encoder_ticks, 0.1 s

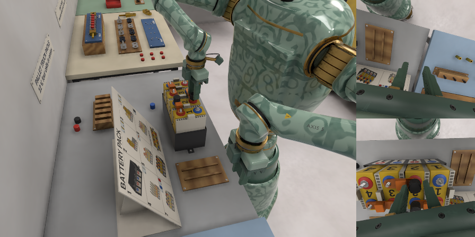R joints 114 25 -112 132 -111 82 -101, 310 -82 201, 1 1 -100, -2 100 0, 33. L joints 119 70 -118 129 121 -96 77, 364 301 216, 0 0 -100, 17 99 0, 32. Torso joints 354. Base. Camera 675 588 772, -30 -67 -68, -91 40 1
3341,2338,775,3554,780,2977,899,33,3402,2840,706,3520,3422,958,2924,32,354,0,0,2048

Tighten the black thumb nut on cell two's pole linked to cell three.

3354,2333,764,3555,791,2963,778,33,3402,2839,706,3520,3422,958,2924,32,354,0,0,2048
